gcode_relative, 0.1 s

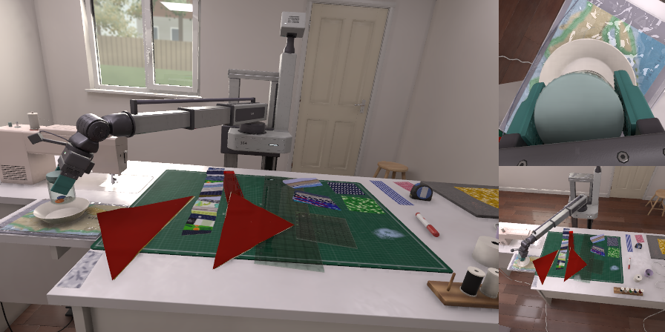R 824 -535 876, 34 -41 -84, -77 -63 0, 59. Base. Camera 1492 -20 1187, -95 1 -31, -1 100 7

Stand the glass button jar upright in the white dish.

G91 G1 X-0.1 Y-0.2 Z-1.7 A0.0 B0.0 C0.0 S49.1
